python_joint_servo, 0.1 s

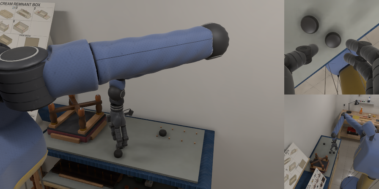R joints 100 49 -124 130 -65 -11 -58, 534 -264 105, -1 1 -100, -71 -70 0, 51, tips 0 -38 177, 15 36 178, -15 36 178. Torso joints 844. Base. Camera -352 -666 801, 87 27 -41, 30 -95 1
arm.servo_j([1.747, 0.862, -2.164, 2.272, -1.137, -0.193, -1.016])
arm.gripper.move(0.051)
arm.move_thumb(0.000, -0.038, 0.177)
arm.move_index(0.015, 0.036, 0.178)
arm.move_middle(-0.015, 0.036, 0.178)
torso.move(0.844)
base.move(0.000, 0.000, 0.000)

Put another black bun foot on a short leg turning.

arm.servo_j([1.734, 0.862, -2.167, 2.264, -1.130, -0.203, -1.024])
arm.gripper.move(0.052)
